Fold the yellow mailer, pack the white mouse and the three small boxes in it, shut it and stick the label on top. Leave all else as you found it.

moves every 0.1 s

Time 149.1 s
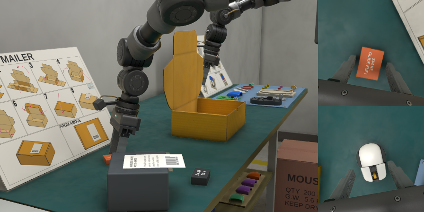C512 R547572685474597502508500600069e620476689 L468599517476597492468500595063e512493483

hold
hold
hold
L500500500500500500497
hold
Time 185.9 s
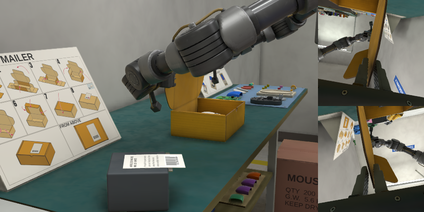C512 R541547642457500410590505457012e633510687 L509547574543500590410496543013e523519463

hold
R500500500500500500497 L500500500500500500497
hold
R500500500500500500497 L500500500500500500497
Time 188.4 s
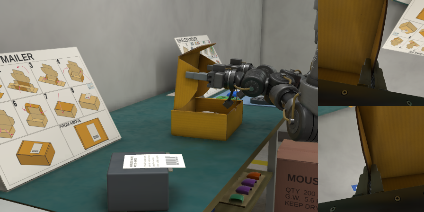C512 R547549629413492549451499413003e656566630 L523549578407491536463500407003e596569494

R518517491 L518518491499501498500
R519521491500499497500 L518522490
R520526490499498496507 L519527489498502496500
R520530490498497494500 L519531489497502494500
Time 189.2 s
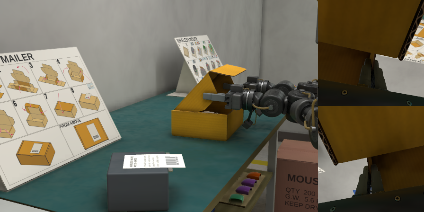C512 R561565623410497544456499410004e671564630 L536565571409496541459500409004e605570482

R504516498 L504518497
hold
L500504500
hold
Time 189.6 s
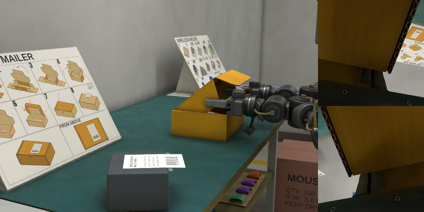C512 R563570623409499542458499409003e673564630 L538570570410498543457500410004e605570480

hold
hold
hold
R498501500500500499513
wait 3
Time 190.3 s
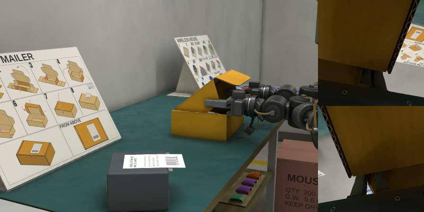C512 R563571623409499542458500409016e673564630 L538570570410498543457500410003e605570480

hold
hold
R507499496
R521499490
R530498486500498498500
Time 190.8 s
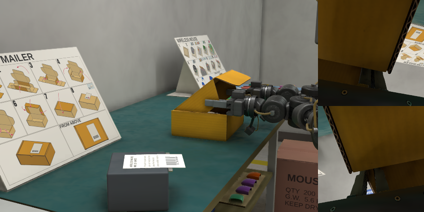C512 R566570621409500542458500409016e676564629 L538570570410498543457500410003e605570480

R531497488501495496500e526490511
R522494498503489491500
R512491510506480484500
R505487519508472479500
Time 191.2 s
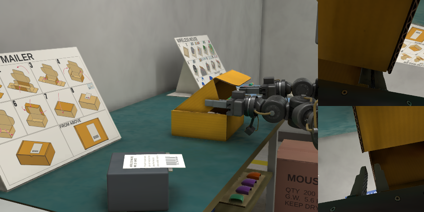C512 R575569619406507533468506406016e685556642 L538570570410498543457500410003e605570480

R504485523509467475500
R502486521509468475500e492407597
R496488516509472478500
R490491512508476481500
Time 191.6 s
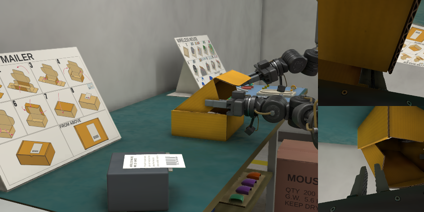C512 R576563627408539491518521404016e682524679 L538570570410498543457500410003e605570480

R486492511507478482500
R481493511506479482500
R476494510506479482500
R472493510506479482500
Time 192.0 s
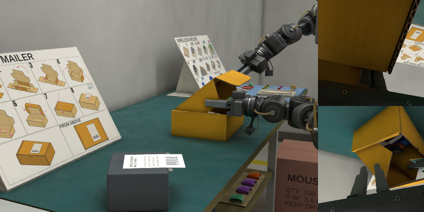C512 R569560631425560472550522416016e669505691 L538570570410498543457500410003e605570479

R467492509507477480500
R460490511509473476500
R453489505509471475500e393478491
R450491493508474477500e389474478
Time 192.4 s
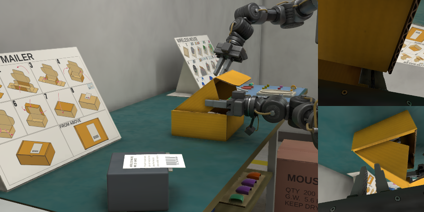C512 R555556634458581459580511441016e637499691 L538570570410499543457500410003e605570480

R452496477506480483500e402479469
R456503462504489490500e423491465
R461509453
R464512450
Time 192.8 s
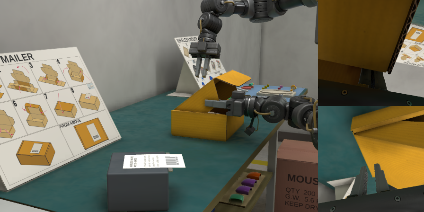C512 R537557622480588458590500457016e605494679 L538570570410499543457500410003e605570479

R467514451
R472518453
R481520462
R491521474
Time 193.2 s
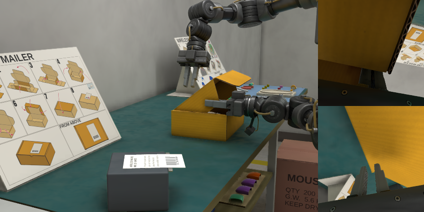C512 R526564604480589458590500457016e591499665 L538570570410499543457500410003e605570479

R498517486
hold
R501502499
hold
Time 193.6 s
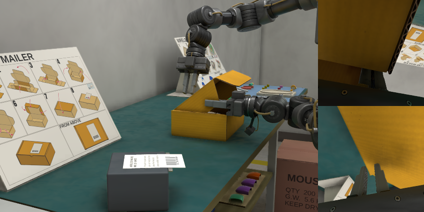C512 R526568600480588458590500457016e590502663 L538570570410499543457500410003e605570479

hold
R502503501500499500500 L500501500500500499513
R504505501500498500500
R504504501
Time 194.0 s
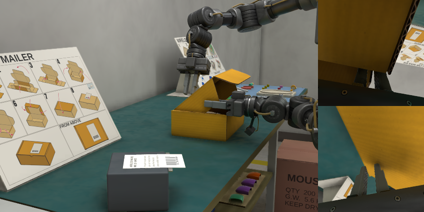C512 R526569600480588457591500458015e590503663 L538571570410499543457500410016e605570480

L502500499500501499500
R502502501 L515499493
L530498487500501499500
L546496481498506498500
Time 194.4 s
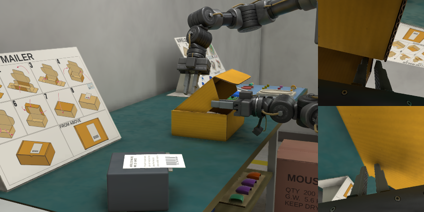C512 R526569600480588457591500458016e590503663 L545570567410501545455500410016e609570476

L554492478497513496500e515493451
L556487477495520495500e503488438
L553481481495524493500e493485439
L540469492495522494500e491488459
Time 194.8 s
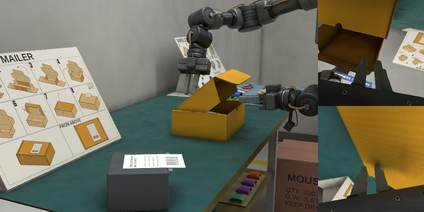C512 R527569600480588457591500458016e591503663 L567564558426511566433499426016e612566455

L528458505496518495500e494496486
L515457520497514497500
L508466532498510498500
L501484544499505499500
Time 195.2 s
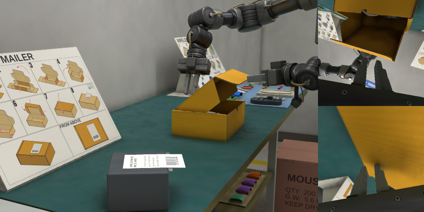C512 R527569600480588457591500458016e590503663 L572549567439517578421500438016e611566457

L497500550
L496507543500501500500
L497506531
L499503515
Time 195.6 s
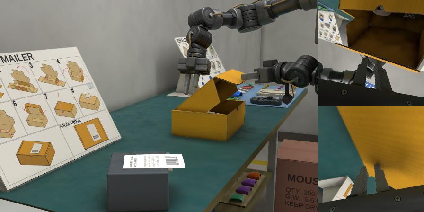C512 R527569600480588457591500458016e590503663 L571551583440517578421500439016e610569473

hold
L500500500
hold
hold
R502502500 L498508502
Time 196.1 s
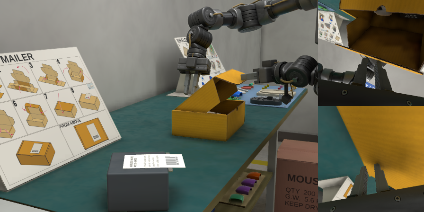C512 R527569600480588457591500458016e590503663 L571552583440517578421500439016e610569475

R503503501 L496515504e488500497
L494519504e484500497
R502503501 L492519504499500499500
R502503501 L490519505
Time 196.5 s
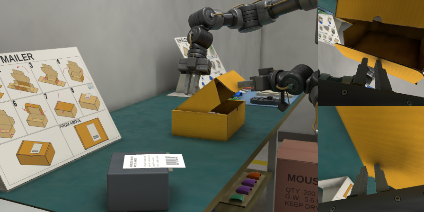C512 R527569600480588457591500458016e591503664 L568559585440518578421500439016e605570473

R503504501 L489518506499500499500
R503505500 L488515506499500499500
L487512506498500499500
R503505500 L487510506
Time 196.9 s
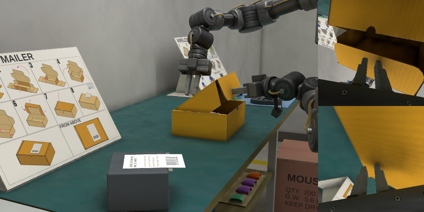C512 R527570600480588457591501458015e591504664 L564564587440520578421500439016e600569474

R503506500 L488508506499500499500
R504508500 L492508504
R504509500 L496508502
R505511499 L499509501
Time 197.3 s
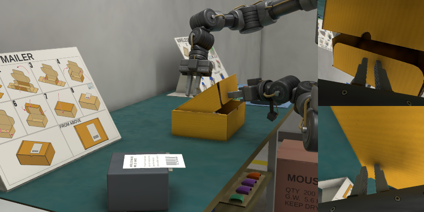C512 R528571600480588457591501458015e592504664 L562568588441521578421500439016e597569474

R505513499 L501510500
R505514499 L503512499
R505515499 L504512499
R504516500 L504511499
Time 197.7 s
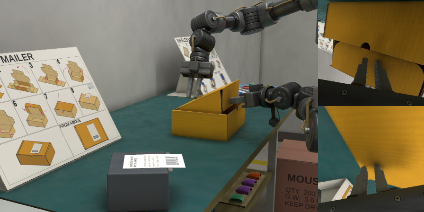C512 R529572599479588457591501458015e592506664 L563573587441521578421500439016e598569473

R503515500 L503508499
hold
L499501501
L498499501
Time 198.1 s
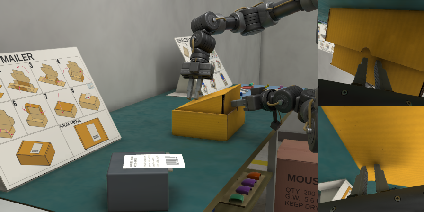C512 R529573599480588457591500458016e592506664 L564575587441521578421500439016e599569472

hold
hold
R502512499 L501498498
R502513497 L504497495
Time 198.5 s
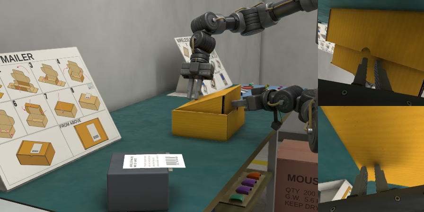C512 R529574599480588457591500458015e592506664 L565575586441521578421500439016e599569471

R502515497 L506496491e503499492
R501515497 L507495488e503499490
R500515498 L506494486
R499509498 L505494486
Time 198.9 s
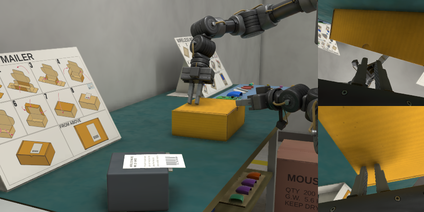C512 R530577599481588457591500459016e593508663 L568573581441521578421500439016e601569468

R500507499 L503495490
hold
R500507499
hold
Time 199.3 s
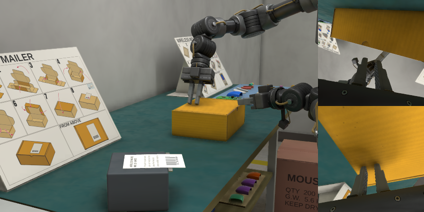C512 R530578599480588457591501459016e593509663 L568572580441521578421500439016e601568465

hold
hold
hold
R500494499500500499506 L495495485499500500524
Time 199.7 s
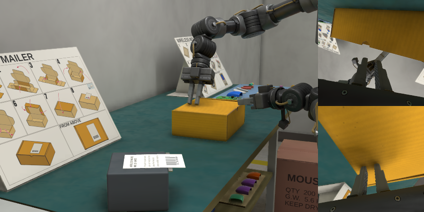C512 R530578599480588458591501459016e593509663 L568572579441521578421500439016e601568465

R502483501 L491489469499500501500
R507476509501500499500e502482511 L485486449496499503500
R514477519503500498500 L480487438492498506500
R523482532505500498500 L475493431485497511500e486476444
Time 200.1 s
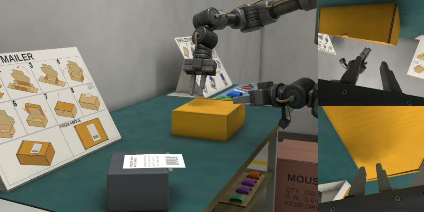C512 R532570602481589459591500459022e594503667 L563567562439523576421494439040e598564449

R528486540505500497500 L471499431481497514500e486473446
R529490543506500497500 L468503431478496516500e488470447
R526491539506500497500e521477523 L467504430477496516500e490467449
R520493529505499498500e516478517 L467504428477496517500e489463452
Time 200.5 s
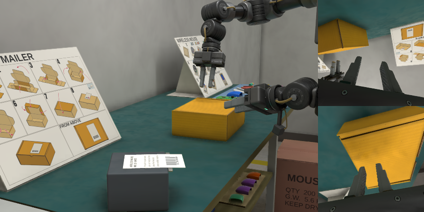C512 R544565620484593467591501458022e603496677 L550567531430531564430457443040e593552428

R514495519503499498500 L467504426477496517500e487459454
R508498509 L468504428477495516500e487458459
L466503428477495516500e487457464
L467503429477495517500e487457468
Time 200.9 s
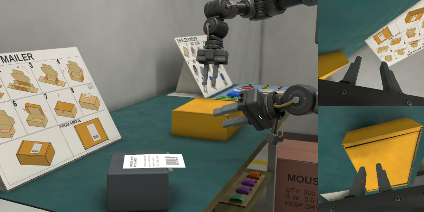C512 R547564623486594469591500459022e606492680 L537569502419532550445427458040e587535411

L467503429477496517500
L468502428477496517500
L468502428477495516500e496465480
L471502433478495515500e504473484
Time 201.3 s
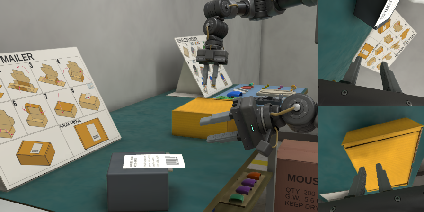C512 R547564623486594469591500459022e606492680 L524569474411526536466408482040e583518401

L473501440480496514500e506479488
L480501455485497511500e506487493
L487501470490497507500e504494496
L494501485e503498498
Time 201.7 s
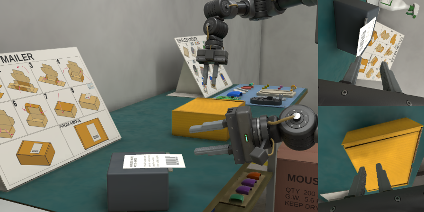C512 R547564623486594469591500459022e606492680 L517569458406520529479402499040e585512397

hold
L500500499
hold
R500500500
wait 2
L501501500
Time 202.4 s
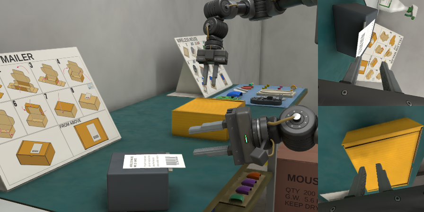C512 R547564623486594469591500459022e606493680 L517569457406520528479402499040e585511397

R501500500
hold
hold
hold
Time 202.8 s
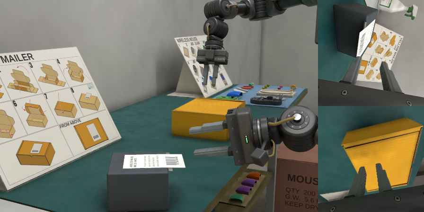C512 R547564623486594469591500459022e606493680 L517570457406520528479402499040e585512397

L498511500500500505500
L496521499500500510500e523534512
L490524498500500511500e523538515
L483519497499500508500
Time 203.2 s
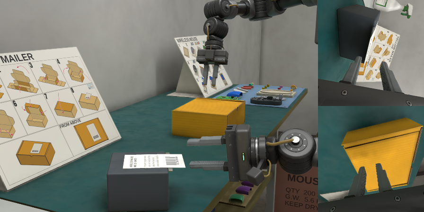C512 R547564623486594469591500459022e606493680 L514577457405509528491400499040e591522401

L480511499499500505500
R499500500 L482506500
L489502500
hold
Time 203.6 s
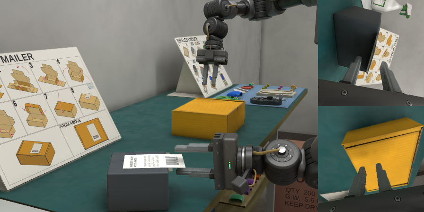C512 R547564623486594469591500459022e606493680 L508579457404506528493400500040e591526404

hold
hold
L500500500
L499500500500500500460
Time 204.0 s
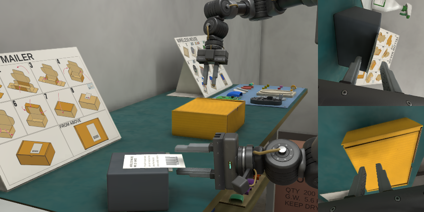C512 R547564623486594469591500459022e606493680 L508579457404507528493400500040e590526404

hold
hold
hold
hold
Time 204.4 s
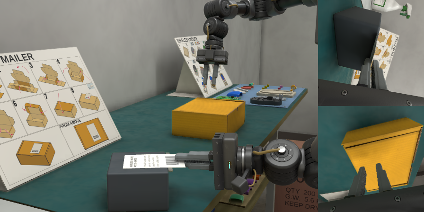C512 R547564623486594469591500459022e606493680 L508579456404507528493400500005e590526404

hold
L502498500
L505493500
L510486500
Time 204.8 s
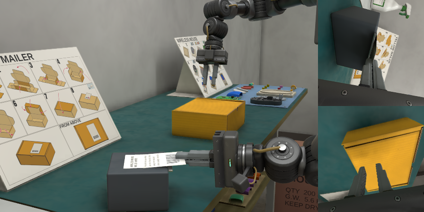C512 R547564623486594469591500459022e606493680 L509577456404507528493400500000e590525403

L516478500
L519474501500500501500
L519472501500500502500e512484490
L518473501500500502500e519487491
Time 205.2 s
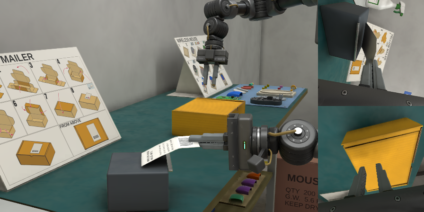C512 R547564623486594469591500459022e606492680 L516567457404506528494400500000e592519399

L517474500500500503500e520487491
L514479500e514490493
hold
L502497501
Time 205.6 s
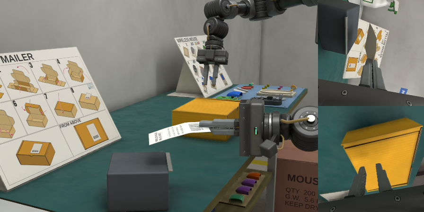C512 R547564623486594469591500459022e606493680 L521560457404504528496400500000e598515396

hold
hold
L504500515500502500500
L509500533500504500500
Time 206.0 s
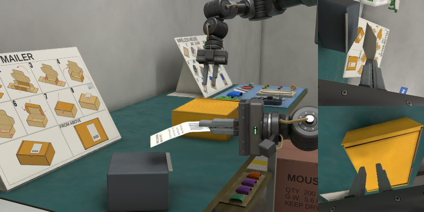C512 R547564623486594469591500459022e606493680 L521561460405504530496400500000e598516397

L513500553501505501500
L516501565500507501500
L518501573500508501500
L518501575500508500500
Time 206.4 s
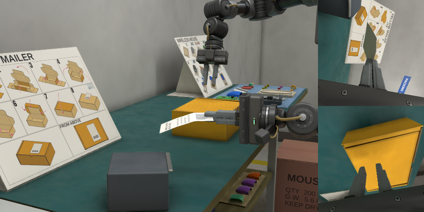C512 R547564623486594469591500459022e606493680 L527561482407503536497400500000e604530405

L519500576500508500500e510545537
L519500576500509500500
L519501576500509501500
L519501576501509501500
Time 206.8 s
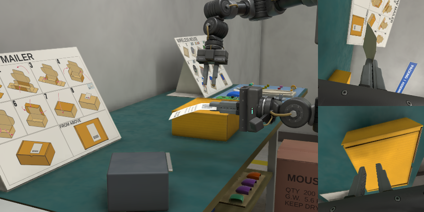C512 R547564623486594469591500459022e606493680 L535561516412502547498400500000e609548421

L519501576500509500500
L519501576500508500500e504532554
L519502576500508500500e502529556
L520502576500509501500
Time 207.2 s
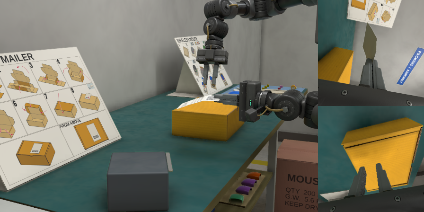C512 R547564623486594469591500459022e606492680 L541561542417501555499400500000e611561443

L519502574500509500500
L520501575500508500500
L520502575500508500500
L521504573500507500500
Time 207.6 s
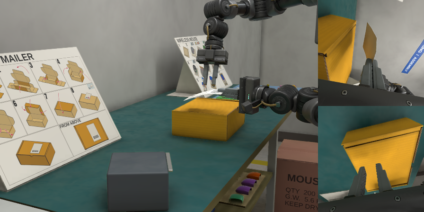C512 R547564623486594469591500459022e606492680 L548562572423500564500400500000e613568467

L522508568500506500500
L522511560e506502551
L519511545499502500500e506499539
L513508530
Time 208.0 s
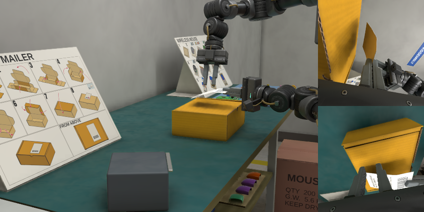C512 R547564623486594469591500459022e606493680 L557565597426500568500400500000e615569487

L507506514
hold
hold
hold
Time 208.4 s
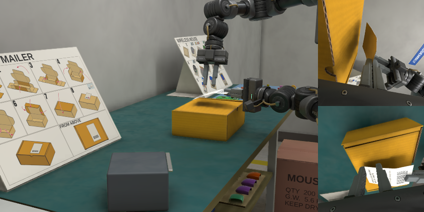C512 R547564623486594469591500459022e606492680 L558567599427500568500400500000e616569491

hold
hold
R497501492 L500504501
R493501484500501500500 L499508502
